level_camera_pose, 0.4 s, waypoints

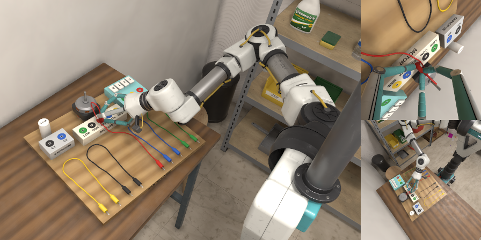R -148 904 804, -70 67 24, -64 -74 20, 15, tips 0 -21 199, 7 8 197, -7 8 197. Camera 1807, 10 74 67, 99 -13 0
R463726451430567524436426520015t500500500i500500500m500500500

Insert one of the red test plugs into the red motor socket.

R463730451431568524435427520015t500499500i482489492m518490493
